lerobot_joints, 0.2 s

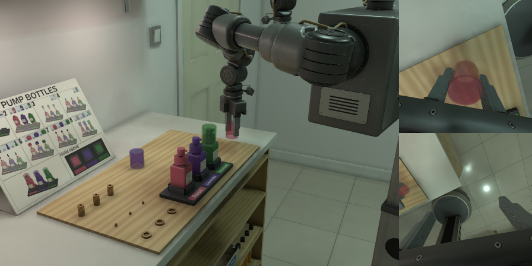R joints 130 39 -122 111 -75 27 156, 489 -312 298, 0 0 -100, 0 -100 0, 110. L joints 96 -11 -120 76 -61 13 -116, 513 -44 68, 0 0 -100, -91 42 0, 45. Torso joints 803. Base. Camera -285 1118 595, 59 -72 -36, -77 -63 0
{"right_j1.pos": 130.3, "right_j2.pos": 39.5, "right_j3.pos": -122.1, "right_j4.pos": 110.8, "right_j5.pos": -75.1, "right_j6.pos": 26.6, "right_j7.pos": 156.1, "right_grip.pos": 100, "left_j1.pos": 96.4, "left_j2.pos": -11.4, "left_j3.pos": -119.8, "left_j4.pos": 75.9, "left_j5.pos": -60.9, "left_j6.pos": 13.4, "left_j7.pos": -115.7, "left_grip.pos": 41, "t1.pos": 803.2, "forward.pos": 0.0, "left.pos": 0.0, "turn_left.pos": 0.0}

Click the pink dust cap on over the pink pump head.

{"right_j1.pos": 130.3, "right_j2.pos": 39.4, "right_j3.pos": -122.0, "right_j4.pos": 110.8, "right_j5.pos": -75.1, "right_j6.pos": 26.6, "right_j7.pos": 156.3, "right_grip.pos": 100, "left_j1.pos": 103.0, "left_j2.pos": -7.7, "left_j3.pos": -116.5, "left_j4.pos": 83.0, "left_j5.pos": -63.2, "left_j6.pos": 16.2, "left_j7.pos": -113.2, "left_grip.pos": 31, "t1.pos": 803.3, "forward.pos": 0.0, "left.pos": 0.0, "turn_left.pos": 0.0}
